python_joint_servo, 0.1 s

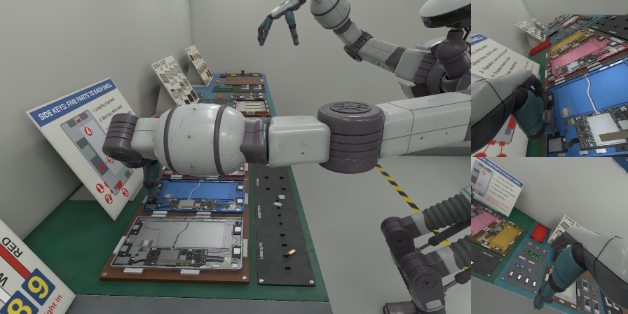R joints 141 75 -65 111 86 -95 35, 648 -418 360, 0 0 -100, 100 0 0, 119, tips 21 -14 152, 30 130 154, 6 130 155. L joints 123 28 -89 35 131 -73 -74, 993 249 12, 1 -11 -99, -28 95 -11, 10, tips 24 -37 134, 26 -80 135, 9 -54 92. Torso joints 273. Base. Camera 693 969 444, 9 -91 -41, -100 -10 -1
right.servo_j([2.460, 1.301, -1.136, 1.941, 1.495, -1.658, 0.614])
right.gripper.move(0.119)
right.move_thumb(0.021, -0.014, 0.152)
right.move_index(0.030, 0.130, 0.154)
right.move_middle(0.006, 0.130, 0.155)
left.servo_j([2.145, 0.491, -1.555, 0.606, 2.284, -1.282, -1.299])
left.gripper.move(0.010)
left.move_thumb(0.024, -0.037, 0.134)
left.move_index(0.026, -0.080, 0.135)
left.move_middle(0.009, -0.054, 0.092)
torso.move(0.273)
base.move(0.000, 0.000, 0.000)

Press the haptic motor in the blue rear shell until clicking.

right.servo_j([2.459, 1.302, -1.136, 1.940, 1.495, -1.658, 0.613])
left.servo_j([2.128, 0.519, -1.531, 0.666, 2.297, -1.217, -1.221])
left.move_middle(0.009, -0.054, 0.093)
